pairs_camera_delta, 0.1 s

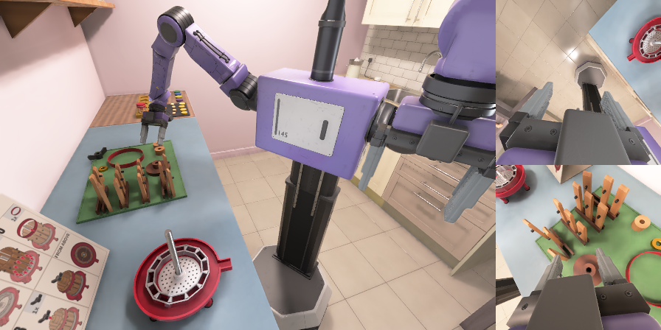R -405 -99 937, -12 99 -10, -99 -11 14, 66. L 219 39 309, -2 83 56, -81 -34 48, 94. Base. Camera 1468, 2 -83 -56

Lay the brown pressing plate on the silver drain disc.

R: position x=-11 y=+32 z=+48 rotation rx=+0.2 ry=+2.3 rz=+2.0 | L: position x=+0 y=+0 z=+0 rotation rx=-0.1 ry=+0.0 rz=+0.0 | base forward=+0 left=+0 turn_left=+0.0
